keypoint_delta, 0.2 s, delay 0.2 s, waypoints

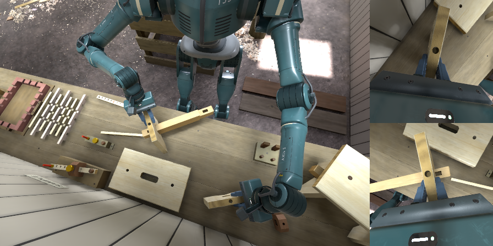R -210 649 250, 15 90 -41, -94 0 -34, 22. L 117 654 -49, -41 91 -7, -17 0 98, 22. Base. Camera 826, -9 94 34, 100 9 0

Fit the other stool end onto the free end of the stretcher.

R524486510458501485495501509 L497479565505501452507500498 B500500500
